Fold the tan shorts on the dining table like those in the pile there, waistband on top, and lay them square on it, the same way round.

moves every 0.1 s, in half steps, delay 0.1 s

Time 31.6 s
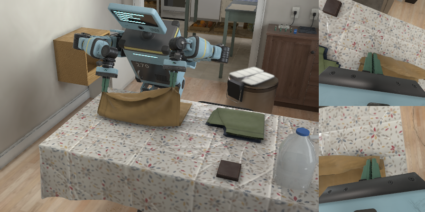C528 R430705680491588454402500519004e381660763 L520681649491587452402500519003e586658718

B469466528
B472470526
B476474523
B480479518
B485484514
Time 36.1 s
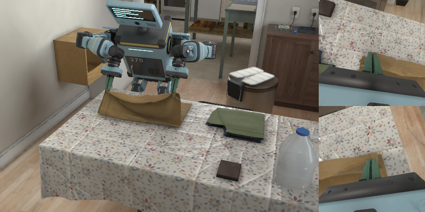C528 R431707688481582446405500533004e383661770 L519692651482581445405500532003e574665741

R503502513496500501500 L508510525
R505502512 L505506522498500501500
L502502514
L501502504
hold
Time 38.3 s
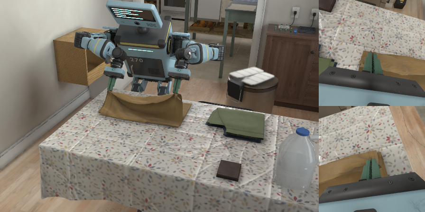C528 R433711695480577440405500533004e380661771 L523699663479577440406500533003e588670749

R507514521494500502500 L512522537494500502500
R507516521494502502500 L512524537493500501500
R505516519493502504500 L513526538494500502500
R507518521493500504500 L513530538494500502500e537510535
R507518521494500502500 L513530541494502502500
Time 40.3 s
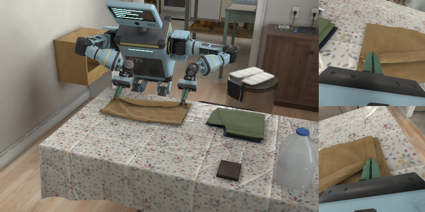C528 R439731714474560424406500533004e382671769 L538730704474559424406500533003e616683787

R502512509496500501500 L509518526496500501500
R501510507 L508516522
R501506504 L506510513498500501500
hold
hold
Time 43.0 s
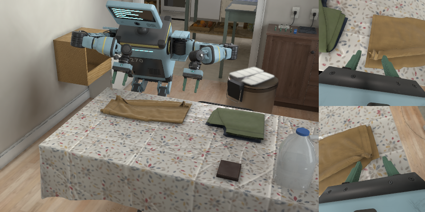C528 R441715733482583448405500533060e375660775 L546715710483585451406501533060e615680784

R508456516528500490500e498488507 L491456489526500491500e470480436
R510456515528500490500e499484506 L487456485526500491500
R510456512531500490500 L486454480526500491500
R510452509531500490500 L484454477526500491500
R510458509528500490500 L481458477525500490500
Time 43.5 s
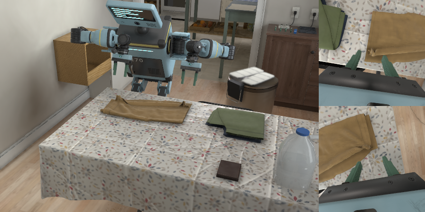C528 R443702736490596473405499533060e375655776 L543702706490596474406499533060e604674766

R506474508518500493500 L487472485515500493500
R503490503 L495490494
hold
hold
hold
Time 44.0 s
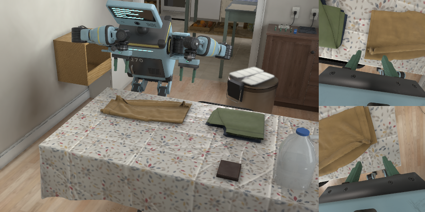C528 R444699737493598480405500533060e376655775 L541699704493598480406500533060e600672760

hold
R499502498
L502502499
hold
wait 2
R503508487502500499509 L493508495503498500509
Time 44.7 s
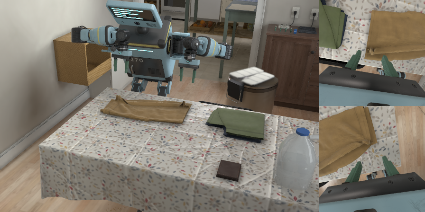C528 R444699737493598480405500533060e376655775 L541699704493598480406500533060e600672761

R505516475502498499519 L487516490503496500519
R507524468503498500500 L480522485503494500500
R509526464504498499512 L479526487503494500515
R509528461 L477528488503494497500
R510532458503498497510 L476532486503492497510
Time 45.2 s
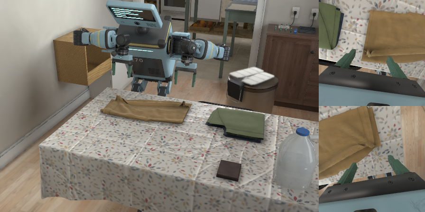C528 R446704730494598483405500531090e379658773 L537704701494598483404499529091e597673757

R511536457504496499500 L474536485504492499500
R513540456504498499507 L474540485504492499507
R513542456503498497500 L476542486504492499500
R511544457503498497500 L475544489504492499500
R511544457504498499500 L475546492503492500500e480508483
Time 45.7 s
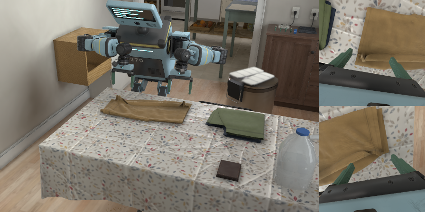C528 R449716717496599487404500529107e387667767 L529716697497599487402500521108e590676750

R514546457504496499500 L475546492503492500500e483504486
R515548459 L478546492504490499500e483512486
R515546459502498499500 L478546492504490499500e478514482
R513546463504498499500 L481548495504492499500
R513544469 L482546497503494500500
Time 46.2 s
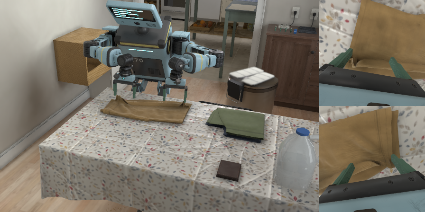C528 R453727706497599490404500527107e395673764 L524727695499600490401500513108e586678747

R509544480502498499500 L487544500501496502500
R505538488 L491540502501498502500
R503536497500500500500 L495538507
R505530503 L498532507
R503518503 L501520504
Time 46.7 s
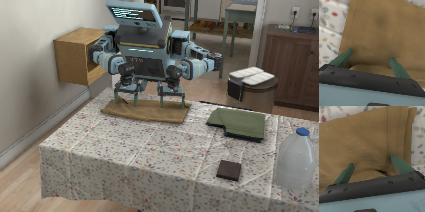C528 R455739703498600492403500526107e402680762 L521739696499600492401499511108e584684745

hold
hold
R500500500
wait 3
L498498501
hold
hold
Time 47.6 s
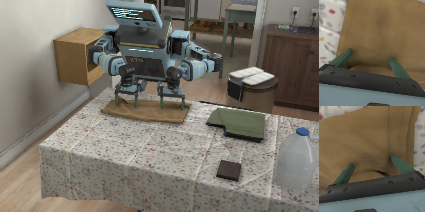C528 R455739703498600492403500526107e402680762 L521740696498600492401499511108e584684745

hold
R501500507 L502500506
R503500513500498500500 L503502513
R503500516 L505502519
R503500519500498500500 L505500519
R502500522500498500500 L507500521
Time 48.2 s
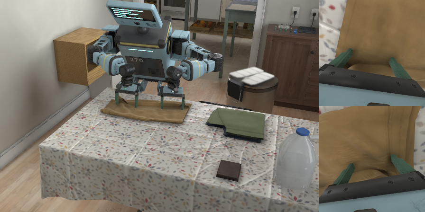C528 R455739705498600492403500525107e399680763 L522740699498600491401499511108e586684747

R504500523500496500500 L506500523
R505500525 L506500526500502500500
R505500525500498500500 L506500526
R505500525500496500500 L506500526
R505500527 L507500528
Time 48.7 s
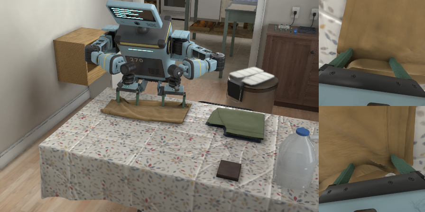C528 R457739712498600491403500522107e395680763 L523740705499600491401500511108e590684750

R505500527500496500500e487490503 L507500528502502499500e515492511
R505500527 L507500528
R505500527500496500500 L507500528
R505500527 L507502528
R505500525500498500500 L508502525500502500500
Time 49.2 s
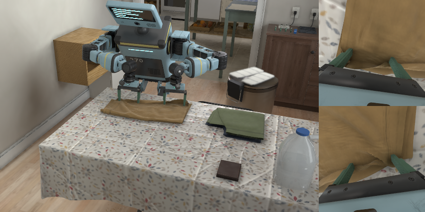C528 R458739719498600491402500519107e393678764 L525740712499600492401500512108e593683753

R504500523500496500500 L506500523
R504500520 L505500522
R503500519 L507500521
R504500517501498502500 L505500519
R503500516 L503500516
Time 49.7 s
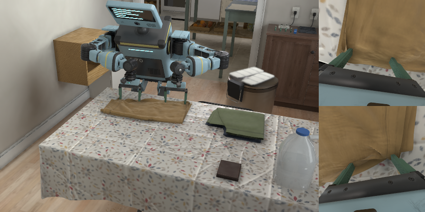C528 R459739725498600491401500517107e390678765 L527740719499600491401500513108e597684757

R502500509502498499500 L502502509
hold
R500500500500500500500
hold
hold
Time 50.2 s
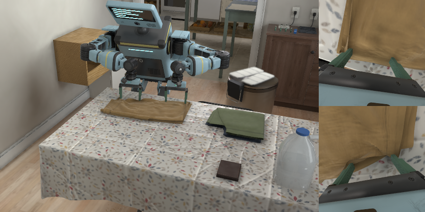C528 R459739727499600491401500516107e390678765 L527740720499600492401500513108e598684757

hold
R502500509500498500500 L502500509500502500500
R504500520500496500500 L507498518
R506500529500494500500 L509498524
R508500532 L510498525
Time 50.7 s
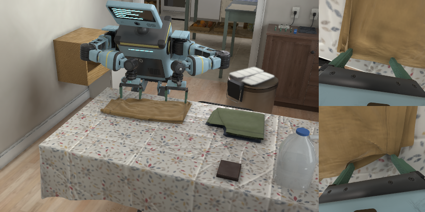C528 R459739730499600491401500514107e389678765 L528740723499600491401500514108e599684759

R508498535 L512498527
R509498539502498499500 L512496527
R508496540503498500500 L510492525503500500500
R506492539504500499500 L509488521504500499500
R504480533504502499500 L509478514504502499500
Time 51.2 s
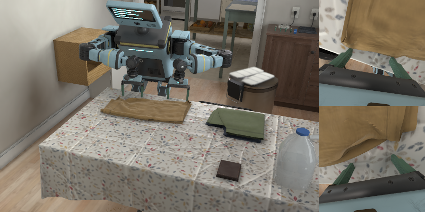C528 R462739740499600492401500512107e388677766 L531739730499600493401500514108e603683763

R500470528504502499500 L507468505
R498458523504504499500 L504456502504504499500
R495450519504504499500 L504450499504504499500e497480497
R493446516503504500500 L505448496504504499500e497478497
R489450515503504500500 L505452496503504500500
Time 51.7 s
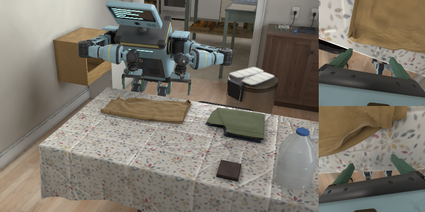C528 R461728747500600496401500515107e385672767 L533728731499600496401500517108e603679764

R488452510504506499500 L502454493503504500500
R486456509504506499500 L502456490503504497500
R485456507503504500500 L500456487502504499500
R485458507503504500500 L500458484503504500500
R487460506503504500500 L499460483503504500500
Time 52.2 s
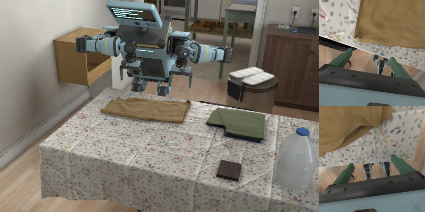C528 R457716749500600499402500519107e382666769 L533716728500600498402500521108e601676761

R487464503502504499500e491476510 L499464483502504499500
R486466502502504499500 L499466483
R486468502500504500500 L497468484500502500500
R487472500500504500500 L497472484500502500500
R490476500 L498476486502502499500
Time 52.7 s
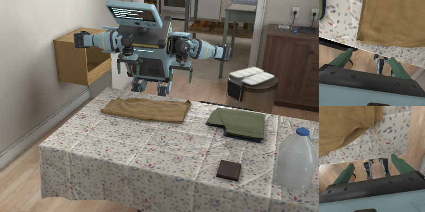C528 R454706750500600499403500523107e379661772 L533706724500600499403500524108e598673758

R493486501 L499486493
hold
L500500500
hold
hold
B501503499
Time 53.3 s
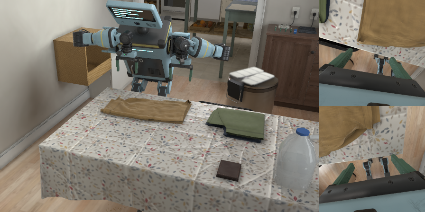C528 R452704750500600500403500524107e379660772 L533704723500600500403500524108e597672757

B502508498
B502514496
B503520495
B504525493
B505529492
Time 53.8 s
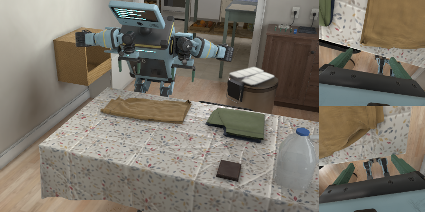C528 R458704747500600500403500525107e385660771 L538704718501600500403501526108e603672752

B505532491
B506534491
B506535491
B506536490
B506535490
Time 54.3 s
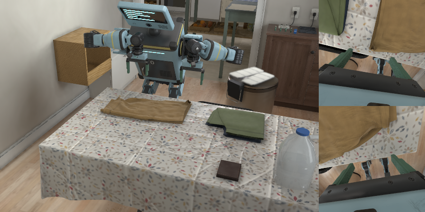C528 R472704740500600500404500528107e399660766 L551704709500600500404500529108e617672740

B506534491
B505531492
B504528492
B504524493
B503519495
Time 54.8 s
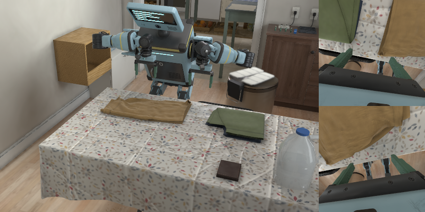C528 R484704734500600500405500531107e412660762 L562704700500600500405500532108e628672729

R499500498 B502513497
B501508498
hold
hold
hold
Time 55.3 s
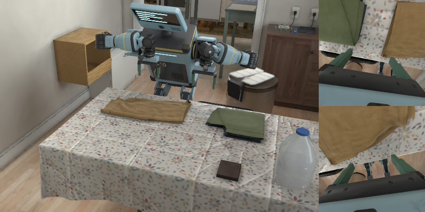C528 R487704732500600500405500532107e415660761 L564704698500600500406500533108e631672727

hold
hold
R503500497500500500497 L484500490500500500497
R506500495500500500491 L465500480500500500491
R508502491 L454502473
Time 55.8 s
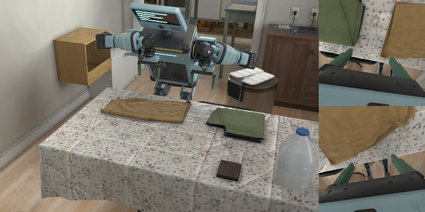C528 R487704732500600500405500532100e415660761 L562704697500600500406500533101e630672726

R509502492500500500493 L451502473500500500493
R511504491 L447502471
R511504491500500500493 L444502471500500500493
R509506490 L440504469
R512506490500500500493 L439506467498500501493
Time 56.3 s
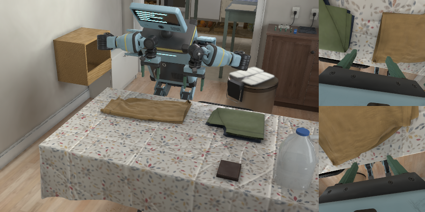C528 R490705730500600500405500532084e418660759 L546704688501600501405500533085e614671715

R512508490 L438506469e443490475
R512508490500500500494 L436506470500500500494
R511510488 L433506472
R513514487500502500495 L433512472498500501495
R512514490 L434512474
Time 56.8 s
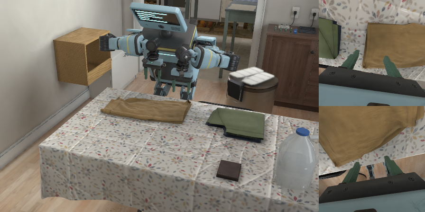C528 R493708726500600500405500533066e422662757 L528706680500600501406500533067e597670709

R512514490500500500497 L435512478498500501497
R512516490 L435512481
R512518490 L438514481
R511518491 L440514484499500498500
R511520491 L443514488
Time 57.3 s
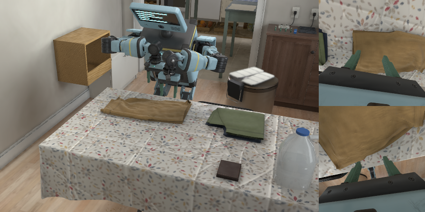C528 R496712724500600500405500533063e425664755 L511710675500600500405500533064e579671706

R511522491 L445518491e449498501
R509524490 L448524494
R508528491 L451530494
R508534494 L453538497
R508538494 L457544499
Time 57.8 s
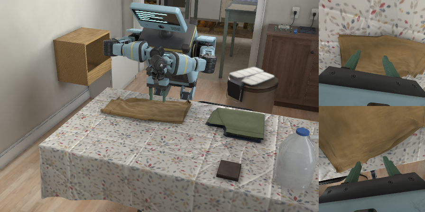C528 R499719721500600500405500533063e428668753 L497717673500600500405500533064e565673706

R508540494 L462546501
R506538495 L464544501
R505536496 L468542503
R505532496 L471538503
R505530496 L476534502
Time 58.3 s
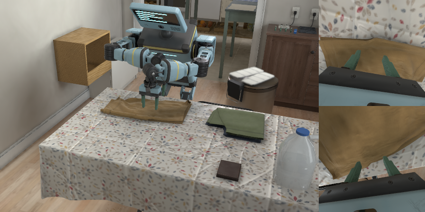C528 R500729720500600500405500533063e429674752 L488729673500600500405500533064e556679708

R503518497 L486520502
hold
hold
L500500500
hold
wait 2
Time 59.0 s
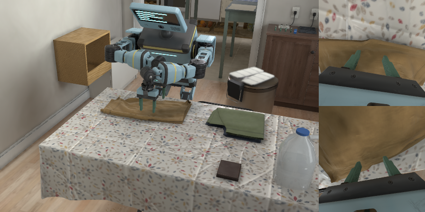C528 R501731720500600500405500533063e430675751 L486732674500600500405500533064e555681708

hold
R501508502 L500508500
R503516503 L500516500
R503524503 L503524500
R503526503e502508499 L503526500
R503524503e503504497 L503524500e504506499
R503520503 L502520499
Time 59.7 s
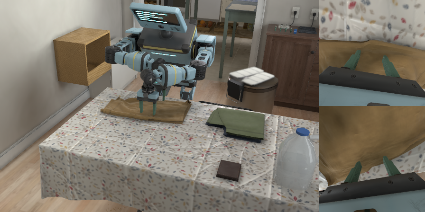C528 R501737720500600500405500533063e430677751 L487737674500600500405500533064e555683708

L500510500
hold
L500500500
R500500500
hold
R500504500 L500504500
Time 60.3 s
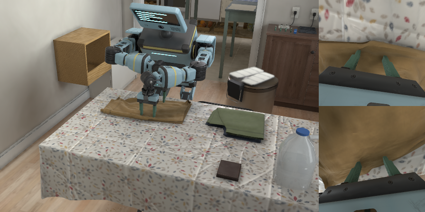C528 R502739721500600500405500533063e430678751 L487739674500600500405500533064e555684708

R500506500 L500506500
R500508500 L500508500
R500508500 L500508500
R500506500 L500508500500500500497
R500506500 L500506500
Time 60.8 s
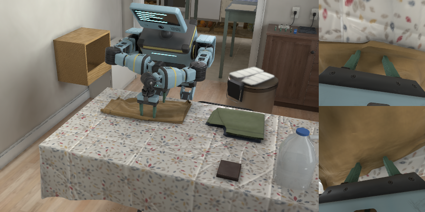C528 R502740721500600500405500533063e430679751 L487741674500600500405500533064e555685708

R500508500500500500497 L500508500
R500508500500500500508 L500508500
R500508500 L500508500
R500508500 L500510500
hold
